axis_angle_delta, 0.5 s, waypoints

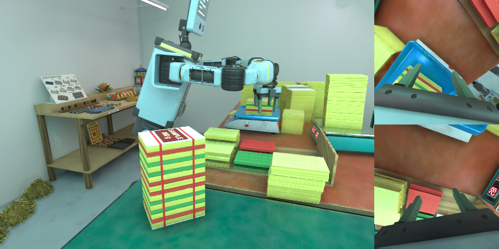R 542 -187 191, 1 -2 -100, 96 29 0, 76. L 549 -17 191, -1 1 -100, -96 -29 0, 76. Base. Camera 264 -1443 464, -11 96 -27, 99 11 -2

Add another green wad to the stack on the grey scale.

right position: -0.2 -2.2 -4.3
left position: -0.1 -2.1 -4.4
base: 0.0 0.0 0.0
